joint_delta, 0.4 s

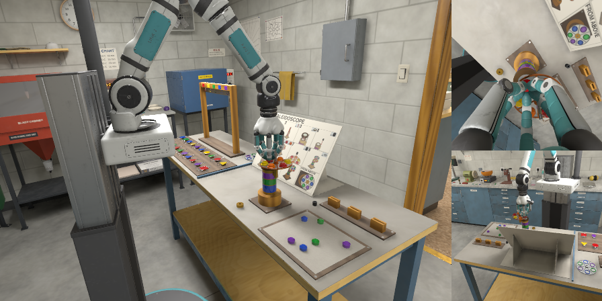R joints 5 25 121 1 34 72, 502 -33 190, 0 0 -100, 22 -98 0, 7, tips 0 -11 146, 12 -3 146, 7 9 146, -7 10 146, -12 -4 145. Torso joints 807. Base. Camera 121 -896 535, 23 92 -32, 96 -26 -6

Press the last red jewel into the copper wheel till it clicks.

R501519501501484498493t500504497i494501496m496494497r504494496l507502497 T498 B500500500
